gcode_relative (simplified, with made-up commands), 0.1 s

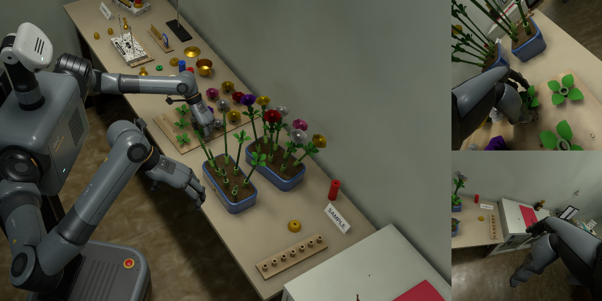R 500 -176 1260, 0 0 -100, 100 0 0, 96, tips 17 -13 122, 29 106 123, 6 107 125, -18 107 121. L 409 455 786, -1 0 -100, -82 57 1, 33, tips 17 -13 124, 27 -80 125, 6 -44 75, -13 -40 67. Base. Camera 758 -931 2333, -12 64 -76, 98 19 1

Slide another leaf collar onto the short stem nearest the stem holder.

T2 G91 G1 X0.0 Y0.0 Z0.0 A0.0 B0.0 C0.0 S25.4
